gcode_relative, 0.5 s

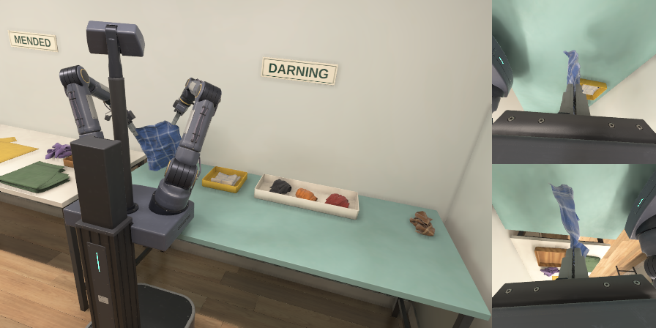R 458 43 386, -9 46 -88, -97 -23 -1, 2. L 425 254 298, 12 -53 -84, 98 19 2, 2. Base. Camera -972 -731 861, 89 23 -40, 28 -96 8

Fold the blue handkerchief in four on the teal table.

T1 G91 G1 X-24.0 Y8.7 Z-34.0 A7.0 B1.7 C-7.2 S3.6
T2 G91 G1 X-5.3 Y24.9 Z16.5 A10.2 B2.1 C-6.0 S3.9
